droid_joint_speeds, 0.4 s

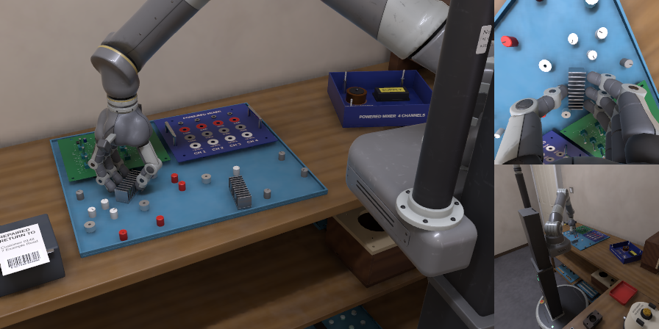R joints -47 54 4 80 -18 50 -13, 484 504 845, 3 4 -100, 61 79 5, 31, tips 0 -28 176, 30 27 178, 0 27 178, -30 26 179. Torso joints 788. Base. Camera -567 600 1549, 79 -28 -55, -33 -94 0

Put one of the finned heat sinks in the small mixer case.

[0.00, 0.00, 0.00, 0.00, 0.00, 0.00, 0.00, 0.92, 0.000, 0.004, -0.003, 0.000, -0.010, 0.000, 0.000, -0.010, 0.000, 0.000, -0.005, 0.000, 0.000, 0.000, 0.000, 0.000]
